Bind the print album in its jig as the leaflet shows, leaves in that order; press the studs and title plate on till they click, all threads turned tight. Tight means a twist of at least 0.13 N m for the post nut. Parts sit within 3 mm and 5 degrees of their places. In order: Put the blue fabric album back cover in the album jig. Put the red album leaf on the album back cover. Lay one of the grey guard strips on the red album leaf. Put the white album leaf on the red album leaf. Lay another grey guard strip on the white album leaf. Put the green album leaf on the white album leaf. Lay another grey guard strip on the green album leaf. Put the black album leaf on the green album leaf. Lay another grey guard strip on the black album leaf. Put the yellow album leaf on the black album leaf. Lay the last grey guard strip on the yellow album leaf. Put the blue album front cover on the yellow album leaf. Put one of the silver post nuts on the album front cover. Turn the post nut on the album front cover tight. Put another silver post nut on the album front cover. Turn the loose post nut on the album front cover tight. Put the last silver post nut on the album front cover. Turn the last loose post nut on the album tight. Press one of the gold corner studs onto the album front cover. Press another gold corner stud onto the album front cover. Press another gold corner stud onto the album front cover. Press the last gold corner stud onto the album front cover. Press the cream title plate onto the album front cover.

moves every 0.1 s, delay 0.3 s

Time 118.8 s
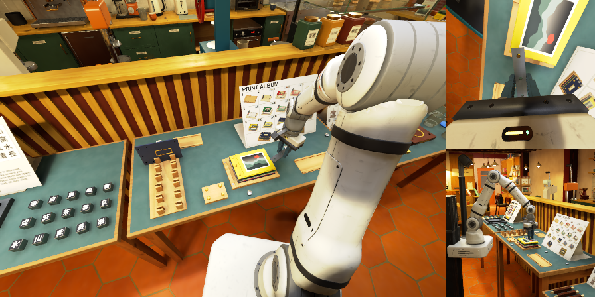C549 R562649368500600499434501575023e551527301 E509549

R447494491500462500500
R453496492500462501500
R460499493500463501500
R467508495500475501500
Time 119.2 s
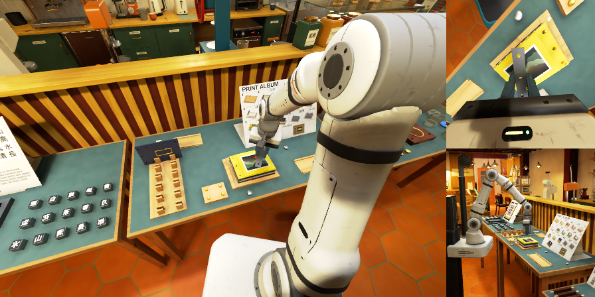C549 R538647364501600499403501524023e542525296 E509549

R474516495500489501500
R485520497
R495519500500499500500
R500512501
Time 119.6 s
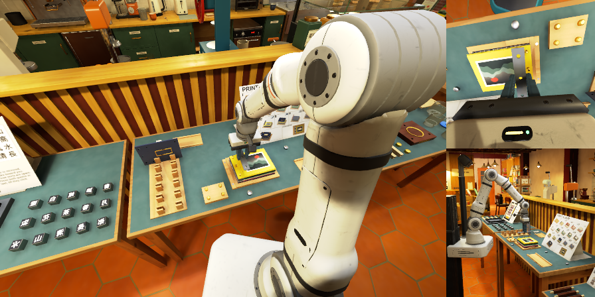C549 R520647361501600500403501475023e536525295 E509549

hold
hold
hold
R500501500
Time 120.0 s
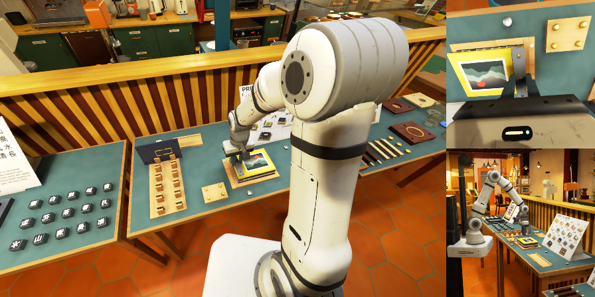C549 R517654360501600499404500471023e533527300 E509549

R500503500499500500500
R500505500
R500506500
R500505499
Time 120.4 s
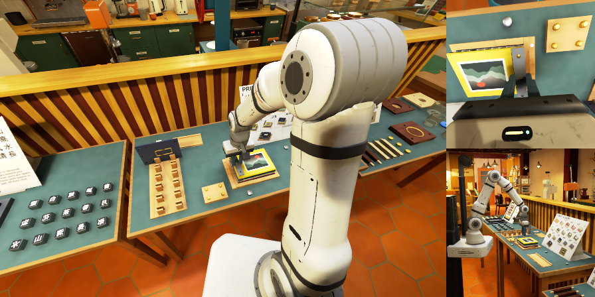C549 R517655360500600499404500472023e533527300 E509549

R500505499
R500503500
hold
hold
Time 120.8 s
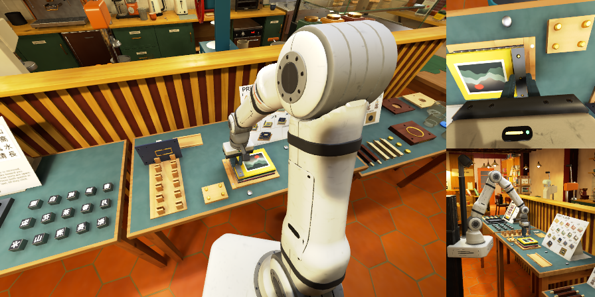C549 R517657360500600498404500471023e533528302 E509549

hold
R500503500
R500506500
hold
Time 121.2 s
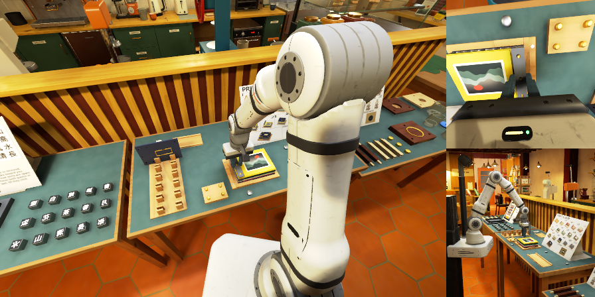C549 R517658360500600498404500471023e532528303 E509549

hold
R500500500
hold
R500500500500499500511
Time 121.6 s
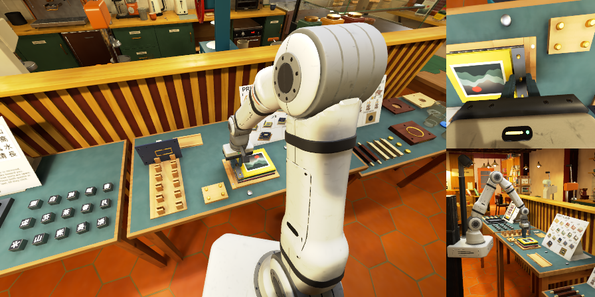C549 R517659360501600498404500471023e532529304 E509549

hold
hold
hold
R500498500
R500488500
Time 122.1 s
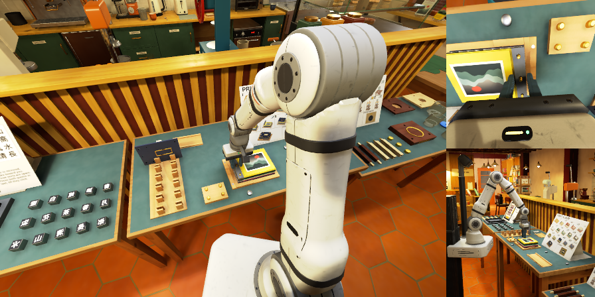C549 R517659360501600498404500471032e532529304 E509549

R498478501500502501492
R489478504498509507500
R479485509494517514500
R471492513490523520500
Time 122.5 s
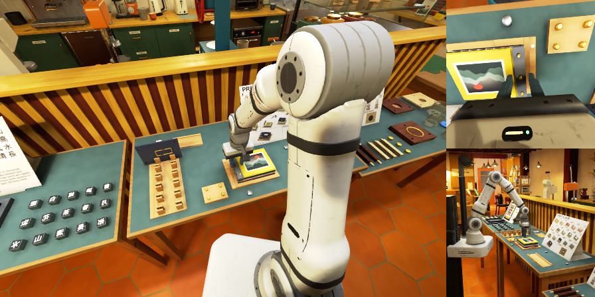C549 R517656360500600498404500471034e532528302 E509549

R466495515487527523500
R464496515483528523500
R464496516480528523500
R464496517478526522500
